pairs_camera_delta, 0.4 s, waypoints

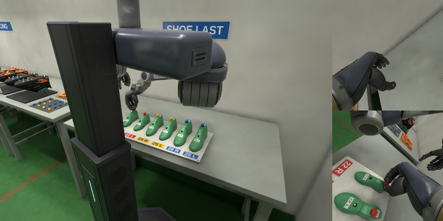R -198 -15 1043, 0 90 45, -89 -20 41, 9, tips 15 35 124, 21 59 125, 4 59 125, -13 54 122, -28 56 109. L -287 -169 1206, -1 89 45, -49 38 -78, 60, tips 15 -9 125, 21 -84 125, 4 -84 125, -12 -85 122, -28 -87 109. Base. Camera 545, 0 -89 -45

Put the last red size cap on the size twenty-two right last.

R: position x=-1 y=+3 z=+0 grip=-9 thumb thumb_x=+0 thumb_y=+12 thumb_z=-4 index index_x=-1 index_y=-8 index_z=-3 middle middle_x=+0 middle_y=-5 middle_z=-2 ring ring_x=+0 ring_y=+0 ring_z=+0 | L: position x=+0 y=+0 z=+0 thumb thumb_x=+0 thumb_y=+1 thumb_z=+0 index index_x=+0 index_y=+0 index_z=+0 middle middle_x=+0 middle_y=+0 middle_z=+0 ring ring_x=+0 ring_y=+0 ring_z=+0 little little_x=+0 little_y=+1 little_z=+0 | base forward=+0 left=+0 turn_left=+0.0
